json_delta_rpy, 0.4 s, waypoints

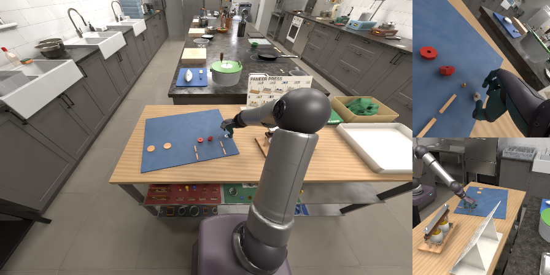R 612 25 890, -1 0 -100, 92 39 -1, 20, tips 17 22 106, 17 71 107, 6 43 74, -10 40 66, -21 39 60. Base. Head 0 48. Camera 22 153 1511, 67 0 -74, 0 -100 0

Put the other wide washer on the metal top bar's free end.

{"arm": {"position": {"x": 2.4, "y": -3.5, "z": -23.8}, "rotation": {"roll": 0.0, "pitch": -0.7, "yaw": -0.5}, "grip": 0.22, "thumb": {"thumb_x": 0.4, "thumb_y": -0.6, "thumb_z": 0.6}, "index": {"index_x": 0.0, "index_y": -0.1, "index_z": 0.0}, "middle": {"middle_x": 0.0, "middle_y": 0.0, "middle_z": 0.1}, "ring": {"ring_x": 0.0, "ring_y": 0.0, "ring_z": -0.3}, "little": {"little_x": 0.2, "little_y": 0.0, "little_z": 0.1}}, "base": {"forward": 0.0, "left": -0.1, "turn_left": 0.0}}
